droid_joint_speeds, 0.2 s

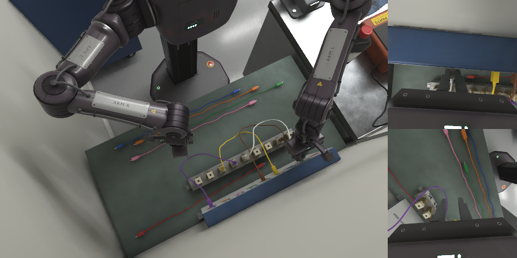R joints 116 53 -116 114 -79 11 79, 439 -236 178, 0 0 -100, -94 34 0, 26. L joints 110 19 -122 76 -58 5 -31, 658 118 183, 37 0 -93, 0 -100 0, 12. Torso joints 735. Base. Camera 601 -259 1143, -19 9 -98, 44 90 0

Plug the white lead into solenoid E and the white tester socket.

[0.01, 0.01, 0.00, 0.02, 0.00, 0.00, 0.01, 0.77, 0.01, 0.00, 0.00, 0.01, -0.01, 0.01, 0.00, 0.77, 0.000, 0.000, 0.000, 0.00]
